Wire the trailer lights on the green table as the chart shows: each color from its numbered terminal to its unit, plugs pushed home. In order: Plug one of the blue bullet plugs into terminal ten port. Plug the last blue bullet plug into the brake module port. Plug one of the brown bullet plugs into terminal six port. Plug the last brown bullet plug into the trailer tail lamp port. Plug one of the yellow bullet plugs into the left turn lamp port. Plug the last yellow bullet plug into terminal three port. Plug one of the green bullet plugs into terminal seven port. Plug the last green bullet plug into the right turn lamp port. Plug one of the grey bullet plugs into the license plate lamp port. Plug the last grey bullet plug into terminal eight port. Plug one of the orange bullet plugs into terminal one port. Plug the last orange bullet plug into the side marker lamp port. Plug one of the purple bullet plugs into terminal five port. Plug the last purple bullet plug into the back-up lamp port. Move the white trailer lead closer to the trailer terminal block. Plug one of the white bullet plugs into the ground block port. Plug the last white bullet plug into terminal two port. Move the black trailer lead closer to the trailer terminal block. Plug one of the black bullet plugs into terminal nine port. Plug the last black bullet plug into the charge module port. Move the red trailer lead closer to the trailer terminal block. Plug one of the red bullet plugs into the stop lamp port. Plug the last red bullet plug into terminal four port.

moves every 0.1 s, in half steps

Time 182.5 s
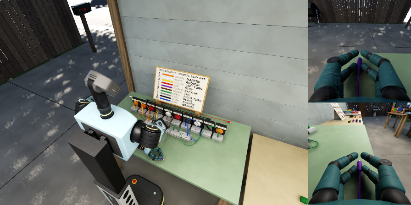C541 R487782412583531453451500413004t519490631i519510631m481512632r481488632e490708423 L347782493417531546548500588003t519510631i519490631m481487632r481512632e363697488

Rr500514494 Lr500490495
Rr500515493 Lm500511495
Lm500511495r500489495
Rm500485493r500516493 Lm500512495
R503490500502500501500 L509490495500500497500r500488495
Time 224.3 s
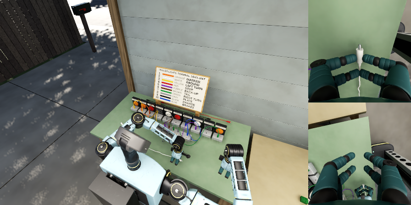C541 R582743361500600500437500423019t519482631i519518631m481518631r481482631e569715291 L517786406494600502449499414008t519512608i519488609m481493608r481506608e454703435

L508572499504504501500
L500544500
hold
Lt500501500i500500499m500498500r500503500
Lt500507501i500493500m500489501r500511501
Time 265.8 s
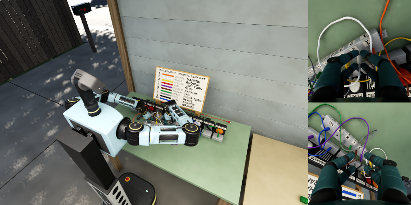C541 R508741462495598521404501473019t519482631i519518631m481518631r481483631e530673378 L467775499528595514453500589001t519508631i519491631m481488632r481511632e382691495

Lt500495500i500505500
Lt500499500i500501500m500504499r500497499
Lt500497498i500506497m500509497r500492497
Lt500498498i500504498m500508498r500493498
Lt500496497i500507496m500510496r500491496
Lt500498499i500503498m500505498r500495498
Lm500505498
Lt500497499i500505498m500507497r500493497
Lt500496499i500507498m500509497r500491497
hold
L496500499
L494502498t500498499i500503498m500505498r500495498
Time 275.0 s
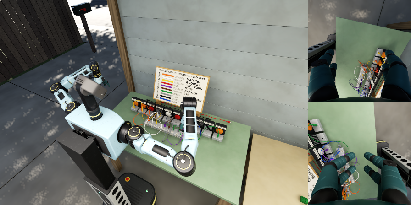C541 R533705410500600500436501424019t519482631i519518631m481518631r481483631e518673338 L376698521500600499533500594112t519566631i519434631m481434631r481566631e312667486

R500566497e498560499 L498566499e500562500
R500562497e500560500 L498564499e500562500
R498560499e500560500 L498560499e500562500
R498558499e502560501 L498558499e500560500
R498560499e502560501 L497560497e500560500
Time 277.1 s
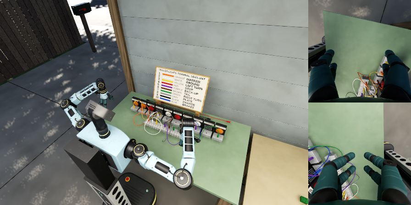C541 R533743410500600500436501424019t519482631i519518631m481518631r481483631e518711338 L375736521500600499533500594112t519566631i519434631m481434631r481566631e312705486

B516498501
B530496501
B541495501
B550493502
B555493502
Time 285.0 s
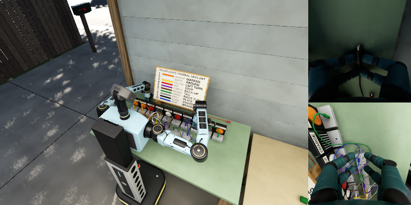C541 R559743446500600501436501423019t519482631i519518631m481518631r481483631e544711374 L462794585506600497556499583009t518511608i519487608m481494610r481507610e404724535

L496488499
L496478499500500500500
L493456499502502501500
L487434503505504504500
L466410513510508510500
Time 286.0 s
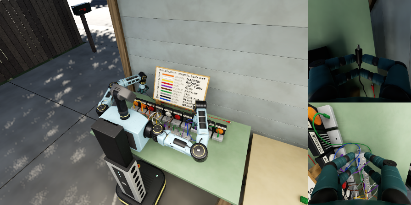C541 R559743446500600500436500423019t519482631i519518631m481518631r481483631e544711374 L446764594490598514568496574009t518511609i519487608m481493610r481507610e393709538

L418388541527522527500
L418388541529524528500
L419386540530524527500
L422384539532526524500
L427384539535528521500
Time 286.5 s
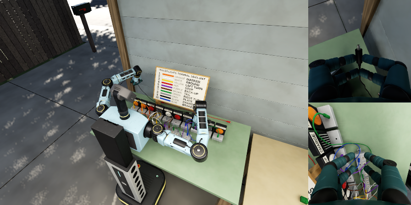C541 R559743446500600500436500423019t519482631i519518631m481518631r481483631e544711374 L430740603478590537580495560009t518511609i519487608m481493610r481507610e382698537

L430384539536530519500
L435386535537530517500
L438388535537530515500
L441392532536532513500
L445394530535534511500
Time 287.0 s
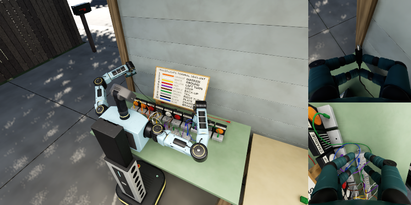C541 R559743446500600500436500423019t519482631i519518631m481518631r481483631e544711374 L418717611480574564592492538009t518511609i519487608m481493610r481507610e368691534

L446396528536534509500
L449396528538534507500
L449396528538534507500
L450398526538534507500
L450398526536534506500e446504471
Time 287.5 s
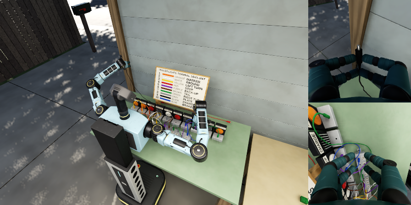C541 R559743446500600500436500423019t519482631i519518631m481518631r481483631e544711374 L408695618495555584599490512009t518511609i519487608m481494610r481506610e355691528

L449400528536534506500e449506471
L447398527536534506500
L445400527536536506500
L441400525536536506500
L437400524535538505500
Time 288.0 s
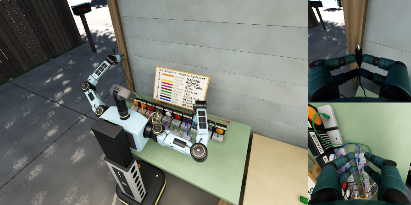C541 R559743446500600500436501423019t519482631i519518631m481518631r481483631e544711374 L398674624516533593599495485009t518511609i519487608m481494610r481506610e345692523

L428400522532540502500
L421402515527542501500
L410410497521542499500
L404422469514538499500
L410442430510528498500
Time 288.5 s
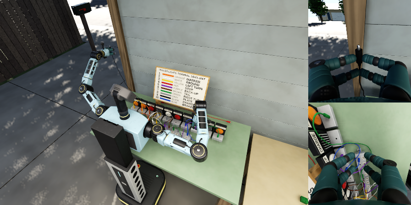C541 R559743446500600500436500423019t519482631i519518631m481518631r481483631e544711374 L382656624542519589591499458009t518511609i519487608m481494610r481506610e340694520

L425462395
L444480372
L456490361500500500500
L461496358499498502500
L464500357499496502500
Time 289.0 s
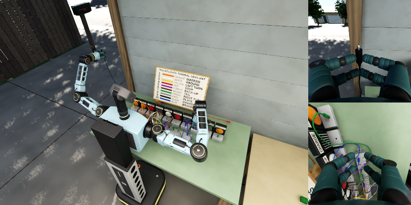C541 R559743446500600500436500423019t519482631i519518631m481518631r481483631e544711374 L370652599545516588589500455009t518511609i519487608m481494610r481506610e329703510

L465502356497496500500
L467502357497496500500
Re501500498 L467502357e481546466
L470502357e489538476
L471502355496504502500e489532476
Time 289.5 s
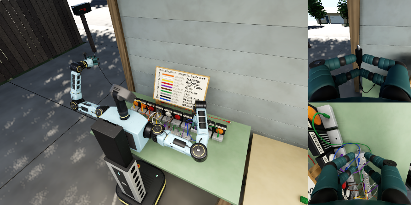C541 R559743446500600500436500423019t519482631i519518631m481518631r481483631e544711374 L363652569543516589590500457009t518511609i519487608m481494610r481506610e323714501

L472502356496506502500
L473502365497508500500
L477502376499510502500
L481502400
L488500423497506503500
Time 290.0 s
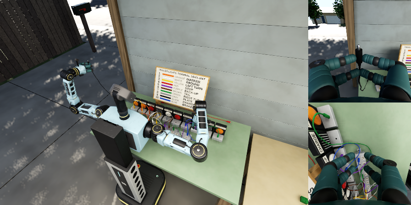C541 R559743446500600500436501423019t519482631i519518631m481518631r481483631e544710374 L358652544548516586588500452009t518511609i519487608m481494610r481506610e321719496

L491500454496504502500
L498500477
hold
hold
hold
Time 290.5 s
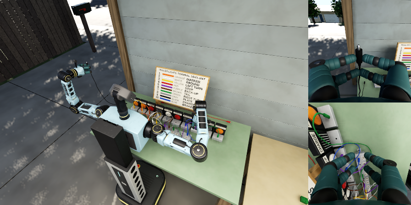C541 R559743446500600500436501423019t519482631i519518631m481518631r481483631e544710374 L357652540549518585587500450009t518511609i519487608m481494610r481506610e321718496

hold
hold
hold
hold
hold
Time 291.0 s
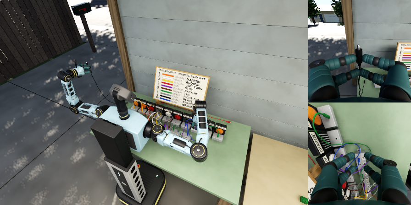C541 R559743446500600500436501423019t519482631i519518631m481518631r481483631e544710374 L357652540549518585587500450009t518511609i519487608m481494610r481506610e321718496

hold
hold
B498498500
B493493500
B486485500
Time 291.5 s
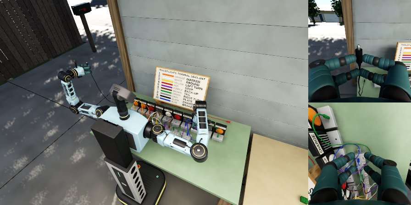C541 R559743445500600500437500423019t519482631i519518631m481518631r481483631e545710373 L358653539549518585587500450009t518511609i519487608m481494610r481506610e321718495

B478477499
B470470499
B464464499
R501500496 B459458499
B455453499
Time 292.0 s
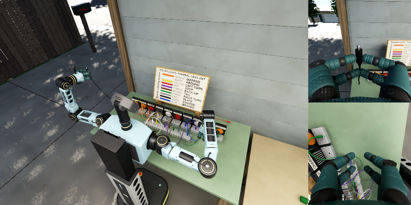C541 R566743420500600500436501423019t519482631i519518631m481518631r481483631e551710351 L365652515549518585587500450009t518511609i519487608m481494610r481506610e328718474

B452450499
B450449499
B450449498
B451451498
B454453499
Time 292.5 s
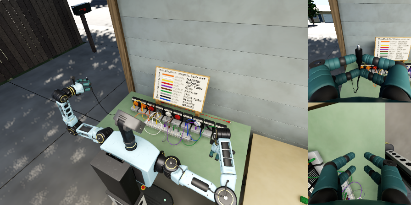C541 R577743384500600501436501423019t519482631i519518631m481518631r481483631e561710316 L377652480550518585586500450009t518511609i519487608m481494610r481506610e339718440

B457456499
B462461499
B468468499
B475475500
B483482500
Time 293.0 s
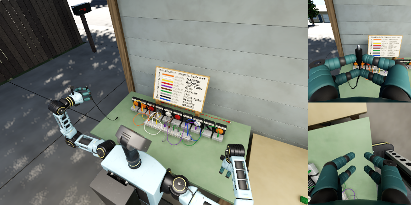C541 R584743360500600501436501423019t519482631i519518631m481518631r481483631e568710291 L383652456550518585586500450009t518511609i519487608m481494610r481506610e346718416

B491490500
hold
hold
hold
L498500499
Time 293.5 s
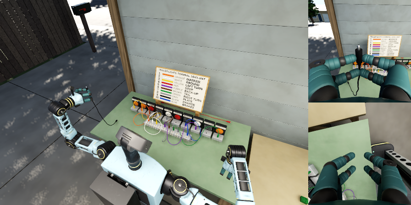C541 R584743360500600500436500423019t519482631i519518631m481518631r481483631e569710288 L384653456550518585586500450009t518511609i519487608m481494610r481506610e347718412

hold
hold
hold
hold
hold
L516504493499508502500
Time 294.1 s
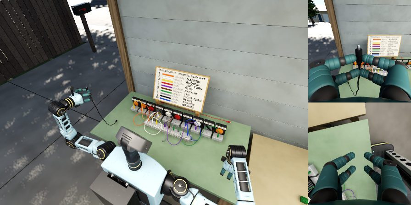C541 R584743359500600500436501423019t519482631i519518631m481518631r481483631e569710288 L384652456550518585586500449009t518511609i519487608m481494610r481506610e347718412

L534508487497518503500
L556512481497532507500
L570516477495540509500
L580518475494546511500
L584520473494548511500
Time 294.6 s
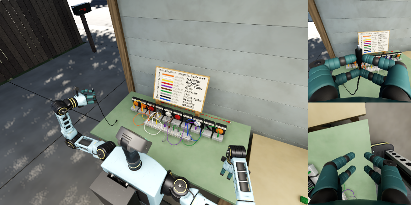C541 R584743359500600500436501423019t519482631i519518631m481518631r481483631e569710288 L395655452565523573575502433009t518511609i519487608m481494610r481506610e347718413

L585520474494548511500
L587520473494548511500
L587520473492548509500
L585520471492550509500
L585520471494550511500
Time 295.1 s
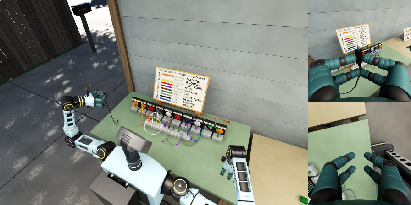C541 R584743359500600500436501423019t519482631i519518631m481518631r481483631e569710288 L413659446583531547548503413009t518511609i519487608m481494610r481506610e347715414

L588524471493548512500
L589528469493548515500
L593532468493546515500
L596538465493546518500
L598546461495544522500
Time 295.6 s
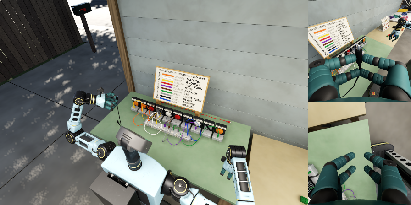C541 R584743359500600500436501423019t519482631i519518631m481518631r481483631e569710288 L432665439589542517517503402009t518511609i519487608m481494610r481506610e349710418

L599558457497542526500
L599568454498538532500
L597578450499532536500
L593584446501526537500
L590592447503522538500
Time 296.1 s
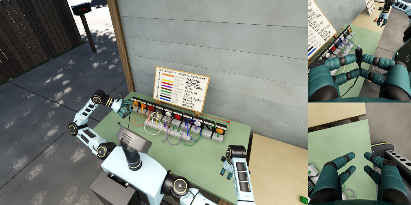C541 R585743359500600500436501423019t519482631i519518631m481518631r481483631e569710288 L452680430579561494491502400009t518511609i519487608m481494610r481506610e356701426

L587596447504520539500e554442544
L586600451505518538500
L583602454505516538500
L581606458507514536500
L578608461506512533500
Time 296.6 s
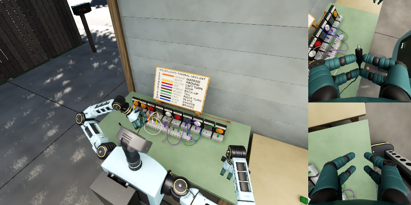C541 R585743359500600500436501423019t519482631i519518631m481518631r481483631e569710288 L470700420559580488478501402009t518511609i519487608m481494610r481506610e369689436

L577612465508512532500e597452543
L575614468507510529500e605456536
L574616472509508528500
L571618476508506525500
L570618477508506525500
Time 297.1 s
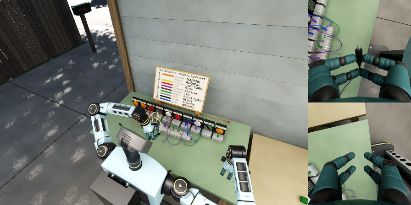C541 R585743359500600500436501423019t519482631i519518631m481518631r481483631e569711288 L485724414539592488471500404009t518511609i519487608m481494610r481506610e392681444

L570620477508506525500e634484516
L569620479510506526500
L569620479511508524500
L568620480511510524500
L566622482511512524500
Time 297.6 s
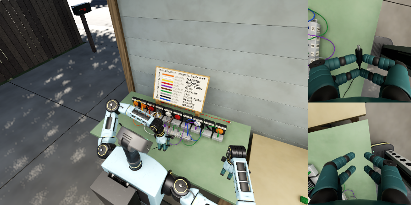C541 R585743359500600500436501423019t519482631i519518631m481518631r481483631e569710288 L500749409520598492466499406009t518511609i519487608m481494610r481506610e421680445

L567622485514516524500
L567624487514520524500
L564624490514522524500e631562457
L562624491512522523500e620572451
L548620492512520517500e599570451
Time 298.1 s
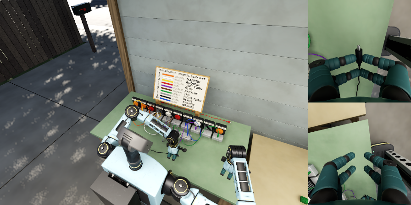C541 R585743359500600500436501423019t519482631i519518631m481518631r481483631e569710288 L513774407500600499454499411009t518511609i519487608m481494610r481506610e449691438

L536612493510516513500e577570457
L521594496e551558469
L508572499
L500544500
L497522500
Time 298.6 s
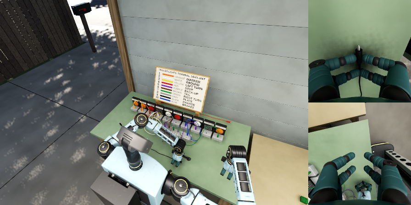C541 R585743359500600500436501423019t519482631i519518631m481518631r481483631e569710288 L518793406493600503448499414009t518511609i519487608m481494610r481506610e459703432

Lt500502500i500500499m500500498r500500498
Lt500508500i500494500m500489499r500511499
Lt500512501i500490501m500483500r500517500
Lt500512501i500490501m500484500r500517500
Lt500510501m500489500r500511500
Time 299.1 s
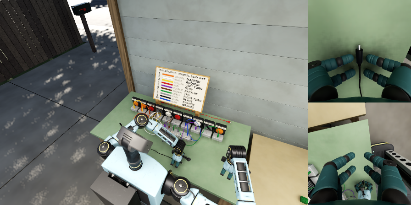C541 R585743359500600501436501423019t519482631i519518631m481518631r481483631e569710288 L518793406494600504448500414025t518521608i519480608m481481610r481519609e459703432

Lt500507501i500495501
Lt500505501i500496501
hold
L497498500
L497492500
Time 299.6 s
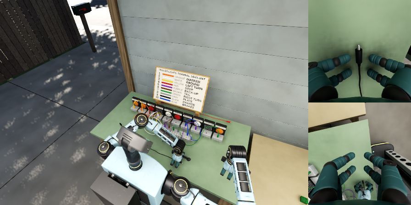C541 R585743359500600501436501423019t519482631i519518631m481518631r481483631e569710288 L518793406494600503448500414033t518525609i519475609m481476609r481524609e459703433

L498478499i500498501
L498462499t500502501i500500501
L497446497t500499500i500501500
L496436499
L497436500
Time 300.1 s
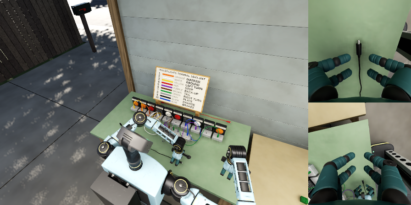C541 R585743359500600501436501423019t519482631i519518631m481518631r481483631e569710288 L518784406494600504448500414033t518525610i519475609m481476609r481524609e457699433

L497446500
L498464499
hold
hold
hold
hold
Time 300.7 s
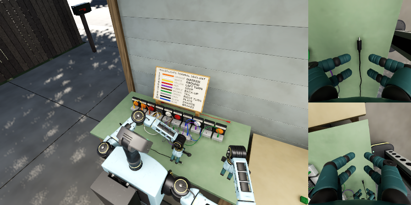C541 R585743359500600500436500423019t519482631i519518631m481518631r481483631e569710288 L518779406494600504448500414033t518524609i519476609m481476609r481524609e456695434

Lt500501502i500499502m500498502r500502502
Lt500510512i500490512m500490512r500510512
Lt500524520i500474521m500474521r500526521
Lt500536519i500466520m500466520r500534520
Lt500531510i500468511m500469511r500531511
Li500482504m500482504r500518504
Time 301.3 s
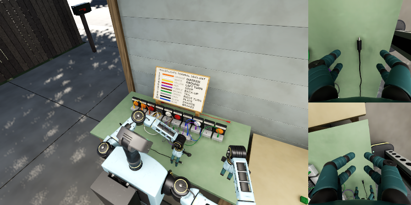C541 R585743359500600501436501423019t519482631i519518631m481518631r481483631e569710288 L518779406494600504448500414098t519559632i519445631m481445631r481555631e456695434

Lt500507500i500489500m500489500r500511500
Lt500502500
hold
R497496500 L497496500r500501500
R497488500e502490501 L497488500e503488497
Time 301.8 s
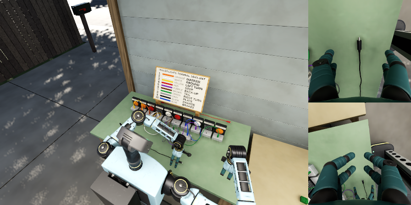C541 R585743359500600500436500423019t519482631i519518631m481518631r481483631e569710288 L518778406494600504448500414112t519566631i519433631m481434631r481566631e456695434

R497476500e502478501 L497476500e503474497
R497460497e500462500 L497462497e503460497
R497448497e500452500 L497448497e501452498
R497436497e502446504 L497436497e500444500
R497432500e502442504 L497432500e500440500
